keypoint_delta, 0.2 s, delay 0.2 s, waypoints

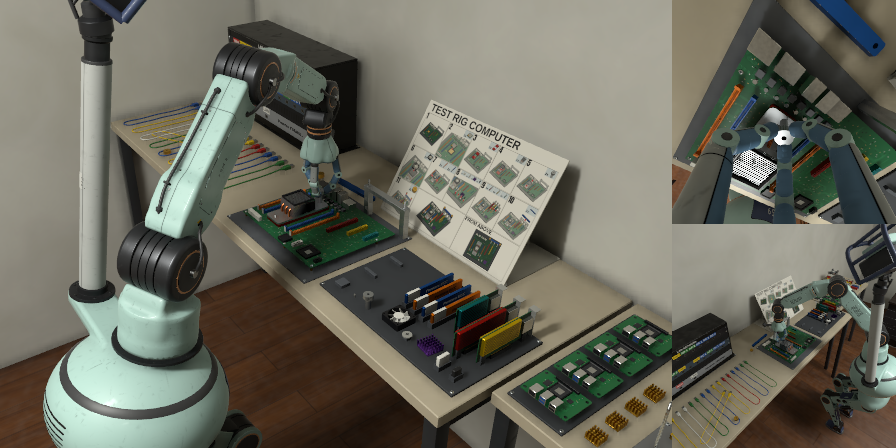R -37 833 1525, 0 100 0, 70 0 -72, 15, tips 0 -16 145, 14 7 146, -13 8 145. Base. Camera 891, 0 52 85, 100 0 0

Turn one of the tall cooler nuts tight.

R500499500505500498495499501t500522487i466491477m526478477 B500500500
